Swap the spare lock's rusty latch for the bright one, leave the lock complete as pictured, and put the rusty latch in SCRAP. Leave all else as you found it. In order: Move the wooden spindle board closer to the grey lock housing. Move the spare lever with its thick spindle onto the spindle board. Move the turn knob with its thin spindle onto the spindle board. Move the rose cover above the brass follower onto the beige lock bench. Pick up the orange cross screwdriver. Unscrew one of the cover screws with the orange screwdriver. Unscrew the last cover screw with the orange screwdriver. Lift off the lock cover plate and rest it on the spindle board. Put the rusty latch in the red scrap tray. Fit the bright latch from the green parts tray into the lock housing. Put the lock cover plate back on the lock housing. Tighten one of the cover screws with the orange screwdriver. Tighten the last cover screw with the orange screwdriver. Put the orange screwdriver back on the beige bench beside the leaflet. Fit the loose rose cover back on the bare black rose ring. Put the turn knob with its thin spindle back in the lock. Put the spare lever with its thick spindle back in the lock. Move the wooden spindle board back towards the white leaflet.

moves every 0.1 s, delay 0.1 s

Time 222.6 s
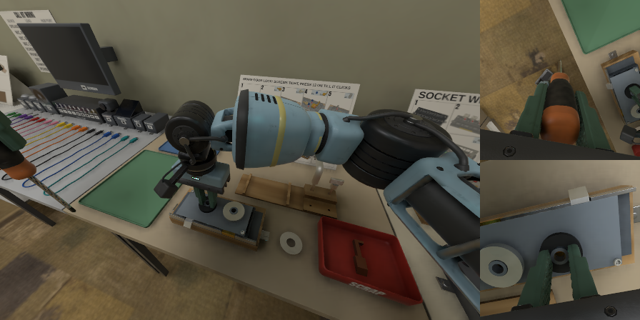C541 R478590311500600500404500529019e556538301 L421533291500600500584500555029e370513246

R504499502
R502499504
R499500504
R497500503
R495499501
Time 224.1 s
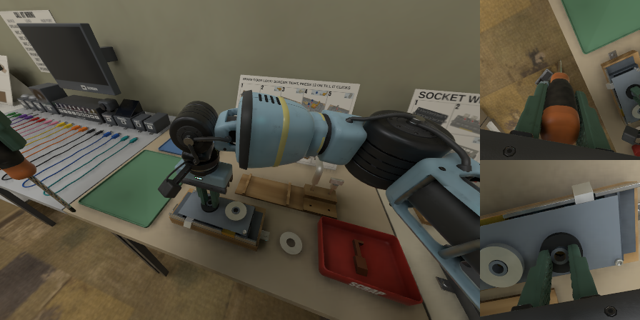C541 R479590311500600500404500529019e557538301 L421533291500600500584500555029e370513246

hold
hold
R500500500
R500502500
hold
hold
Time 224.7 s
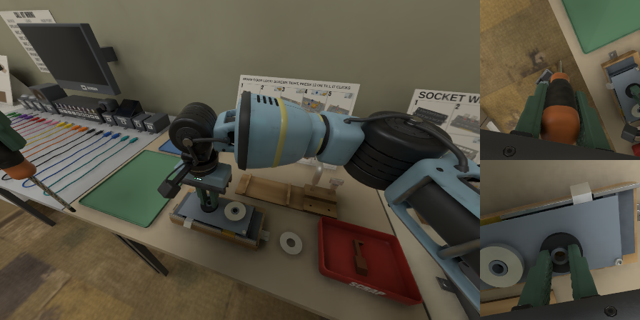C541 R479591311500600500404500529019e557539301 L421533291500600500584500555029e370513246

hold
R500501499
R500502500
R501502500
R502501500
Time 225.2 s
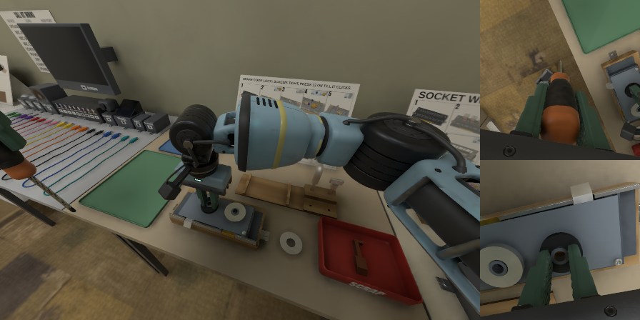C541 R479592311500600500404500529019e557539301 L421533291500600500584500555029e370513246

R502501501
R501500503
R499500503
R497499503500501500500
R497499502
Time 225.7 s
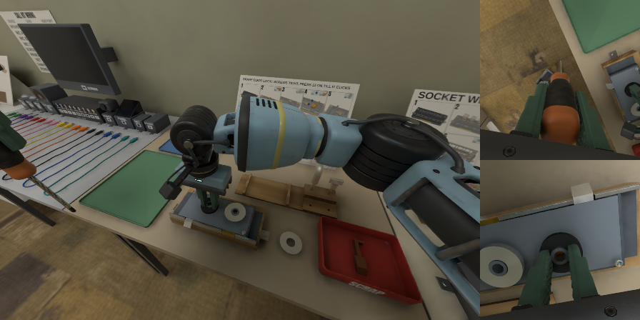C541 R479592312500600499404500529019e556540301 L421533291500600500584500555029e369513246

R496499501
R496499500501500500500
R497499498
R498499497
R500499498
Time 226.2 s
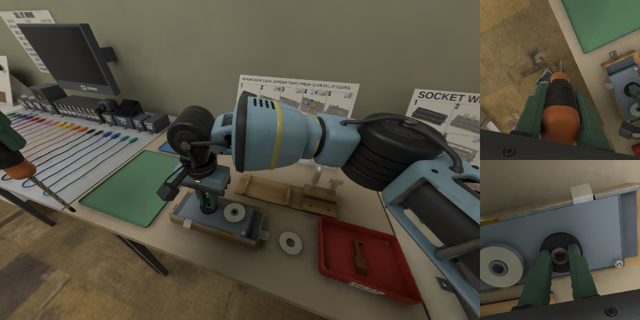C541 R479592311501600500404501529019e555539301 L421533291500600500584500555029e369513246

R502499498500501501500
R504499498
R504499499499500500500
R504500500
R503500501499499499500
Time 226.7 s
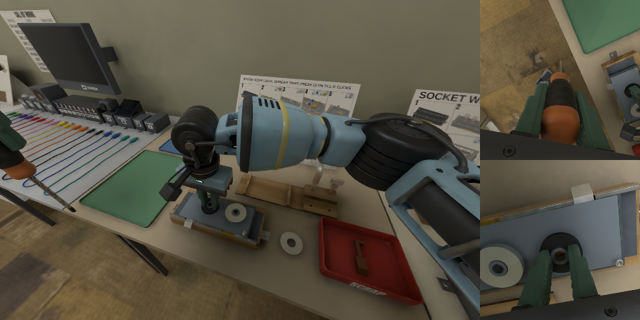C541 R480592311499600500404499529019e558540301 L421533291500600500584500555029e370513246

R502500502
R501501501
R500501500500500499500
R500501500
hold
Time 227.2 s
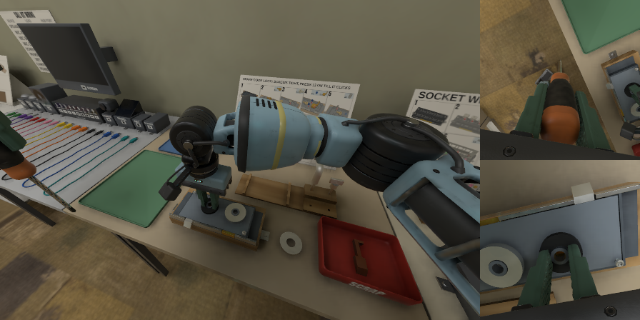C541 R479592311500600500404500529019e556540301 L421533291500600500584500555029e370513246

hold
R500501500500500500513
hold
hold
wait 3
R500493500
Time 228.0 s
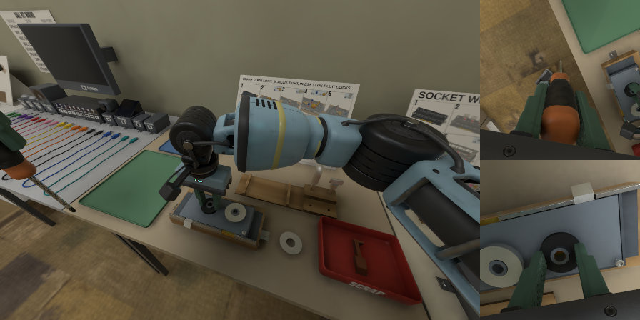C541 R479592311500600500404500529032e556540301 L421533291500600500584500555029e370513246

R501485499
R509479498
R520477497
R534479496e534487499
R545484494e545489497 L501500501
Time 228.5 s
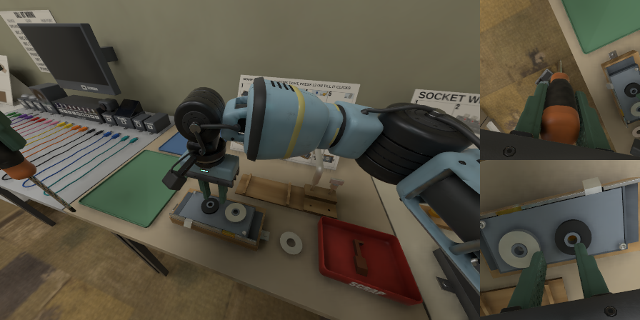C541 R483584311500600500404500529032e561536301 L421533291500600500584500555029e370513246

R550485493500500500500 L506502503500497500500
R551485492 L512504507500494500500
R552486492500500500500 L522509513500490500500
R551486493 L531512518500487500500
R551486493 L536514521500486500500
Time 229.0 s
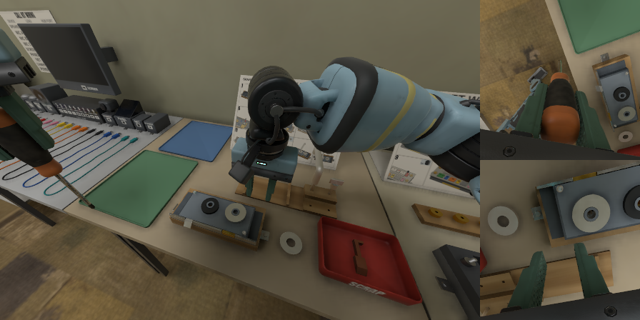C541 R512575307499600500404499529032e587532297 L428536295500600500577500564029e372512250

R551486493e546495478 L538515523500487500500
R551485492500500499500 L539516523500486499500e527491525
R551485492 L539515523500486499500
R551485492 L538514522501486500500
R551486493 L538516523500486500500
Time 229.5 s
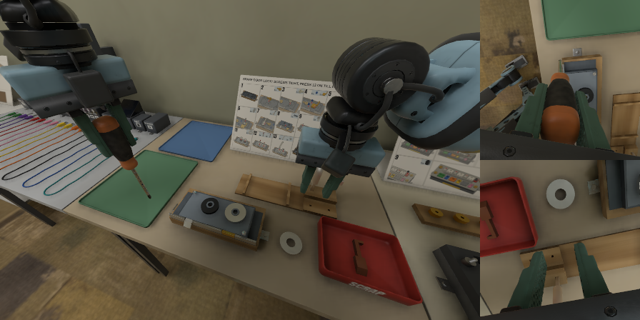C541 R540567303500600501404499529032e611530285 L449544308500600500557500582029e386507264

R551486493 L537514522500486499500
R550486493500499499500 L534513520500487499500
R549486492e530502464 L525510515501489500500
R546487493e526501465 L516506509501492500500
R535489495 L507502504
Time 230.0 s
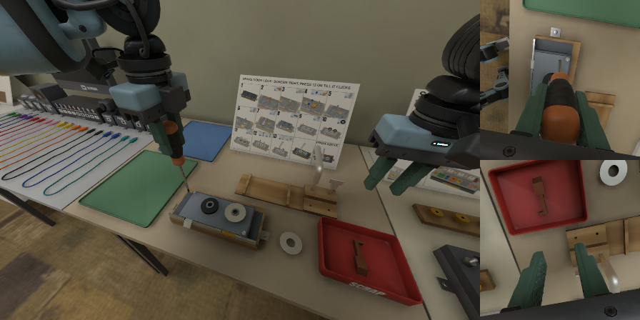C541 R567559299500600501404500528032e630532267 L466551318500600500536500593029e402507275

R522493496
R511497499
hold
R500500500
hold
hold
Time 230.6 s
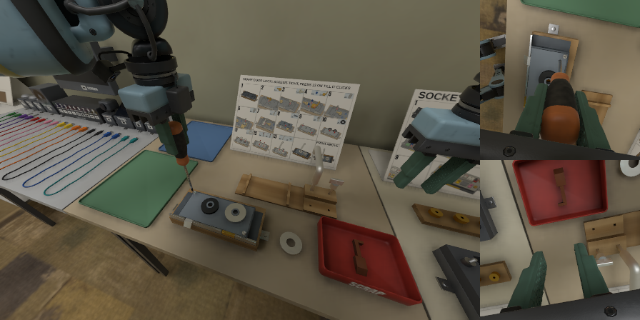C541 R576557298500600501404500528032e636533259 L467552319500600500535500594029e403507276

R500500500 L500500500
L500502501
L500504504
L499506506
L499507507500499500500
L499506505
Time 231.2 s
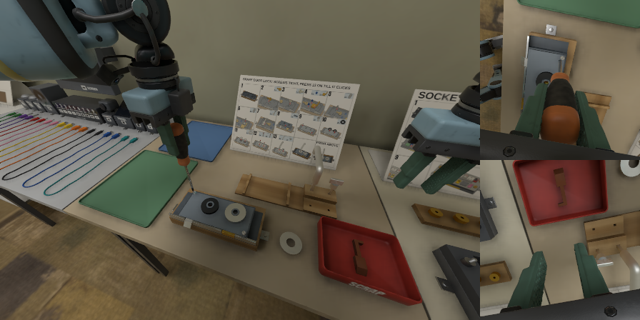C541 R576557298500600501404500528032e635533259 L467554320500600500535500594029e404508277

L500505502
L500505500
L500505500
L500504500
L500503500
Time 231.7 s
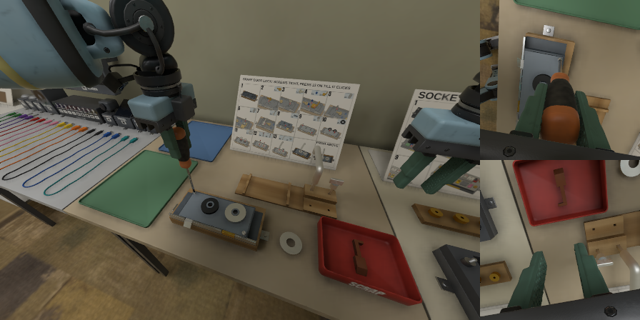C541 R576557298500600501404500528032e635533259 L467556321500600500534500594029e404509278

L500503500
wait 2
L500504500
L499504500499504500500
L499504500499523500500
L500504500499544500500e500508504
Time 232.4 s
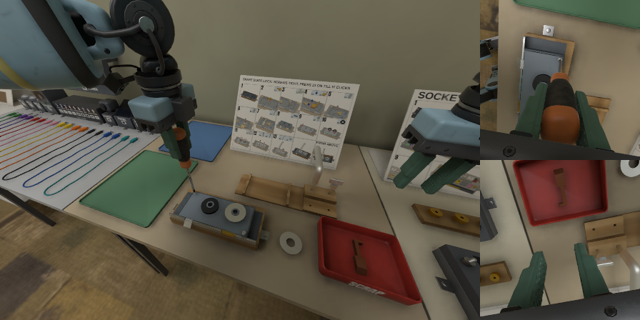C541 R576557298500600501404500528032e635533259 L467557321500600500536500593029e404510278

L500504500500554501500e499509504
L500504500500556501500e498511504
L499504500500556500500e497512504
L499504500499556500500e499512505
L500504500500556500500e499510504
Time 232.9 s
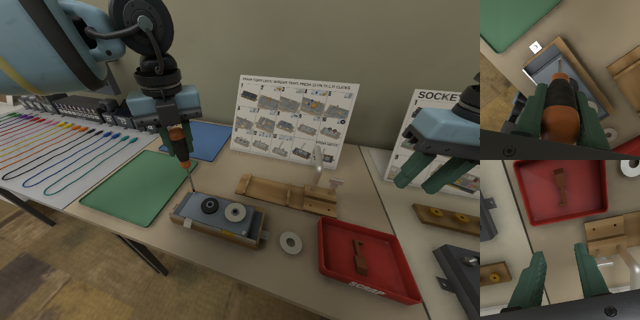C541 R576557298500600501404500528032e635533259 L467556321500600500596500526029e403514280

L500504500500556501500
L500503500500555501500
L500504500500555500500
L500504500499556500500
L500504500499556500500
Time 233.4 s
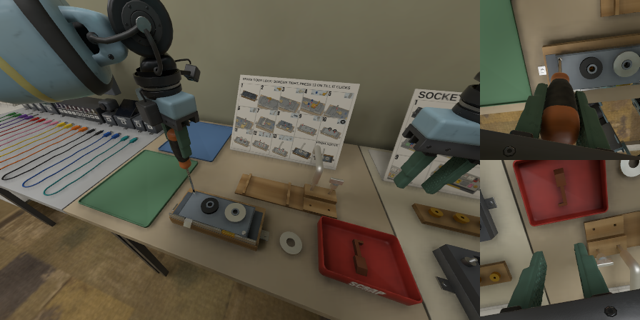C541 R576557298500600501404500528032e635533259 L467556321500600501572500430029e403519282

L500504500499556500500e500509503
L500504500500556500500e499507502
L500504500500556500500e501507503
L500504500499556501500
L501504500499556501500
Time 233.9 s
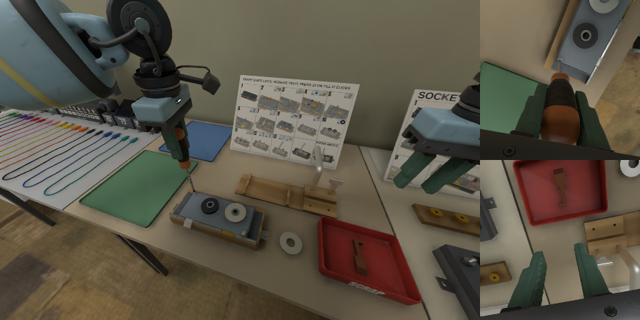C541 R576557298500600501404500528032e635533259 L467557321500600501476501403029e403523283

L500504500499556500500
L500504500499555500500e499502500
L500504500499552500500e498497498
L500504500499533500500e498497498
L500504500499512500500
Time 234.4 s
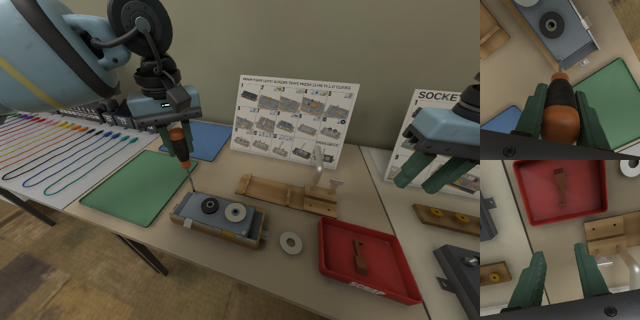C541 R576557298500600501404500528032e635533259 L467557322500600501405500469029e403524284

hold
hold
L500499499
L500495500499496500500e501489497
L500494500499476500500e501483495
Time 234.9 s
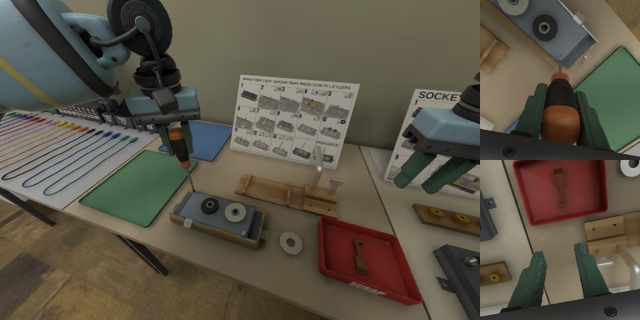C541 R576557298500600500404500528032e635533259 L467556321500600500402500479029e403523283

L500496500500455500500e500486495
L500499500500445500500e499491496
L500499500500444499500
L500500500500443499500
L500500500500443500500e500489495
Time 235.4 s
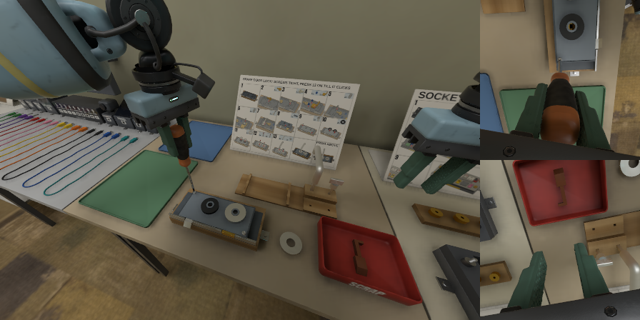C541 R576557298500600501404500528032e635533259 L467555321501600500453500412029e403517281

L500499500500443500500
L500499500500444500500
L500500500500446499500
L500500500500447499500
L500500500499446500500
